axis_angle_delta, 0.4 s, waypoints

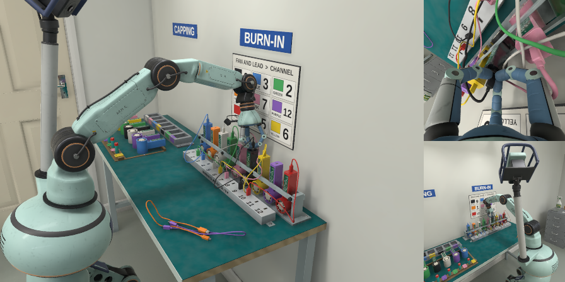R 609 -76 167, -3 -32 -95, 97 20 -10, 7, tips 0 -12 135, 9 5 131, -6 10 134. Base. Camera -134 -1077 683, 45 81 -37, 87 -49 -1

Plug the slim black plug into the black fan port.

position: -0.1 0.0 -0.3; rotation: -0.02 -0.05 -1.00 1.5; gripper: 0.0; thumb: 0.0 0.6 -0.3; index: 0.0 0.0 0.0; middle: 0.1 -0.8 -0.3
base: 0.0 0.0 0.0
